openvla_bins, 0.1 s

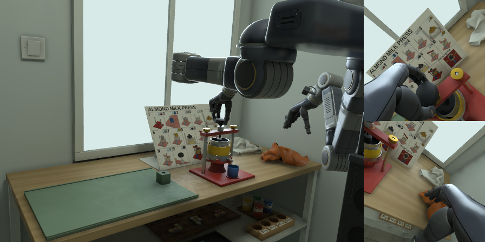R 490 32 1258, -6 98 18, -50 -18 85, 96, tips 15 -12 123, 21 106 124, 4 106 125, -13 107 122, -28 104 102. L 168 -2 1262, -6 98 18, 46 19 -87, 46, tips 15 -16 124, 24 -77 125, 7 -78 125, -10 -43 56, -22 -41 51. Base. Camera 452, 6 -98 -18

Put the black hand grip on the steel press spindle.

128 128 128 128 128 128 255 128 128 128 128 128 128 128 128 128 128 128 128 128 128 128 128 130 128 128 128 128 85 128 128 128 128 128 128 128 128 128 128 128 128 128 128 128 128 128 128
